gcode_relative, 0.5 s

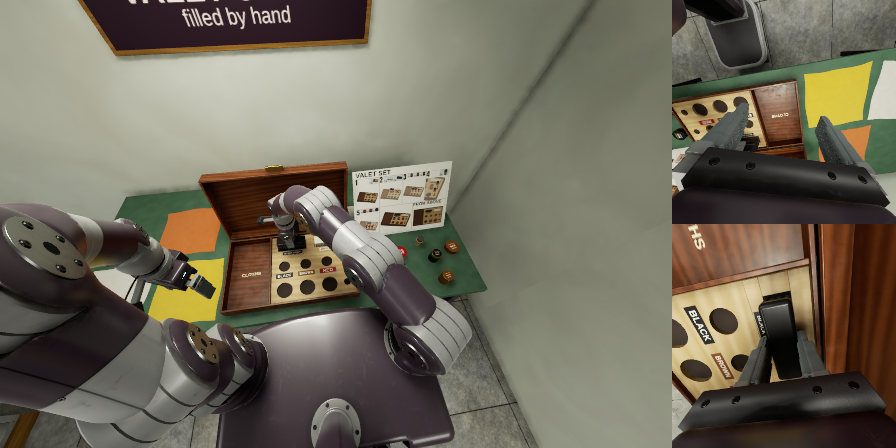R 500 107 886, 1 1 -100, 100 0 1, 37. L 250 322 1125, 1 1 -100, 34 94 1, 94. Base. Head -8 55. Camera 14 -8 1670, 57 -8 -82, -14 -99 0

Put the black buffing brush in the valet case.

T1 G91 G1 X0.5 Y0.0 Z-11.8 A0.0 B0.0 C0.3 S31.2
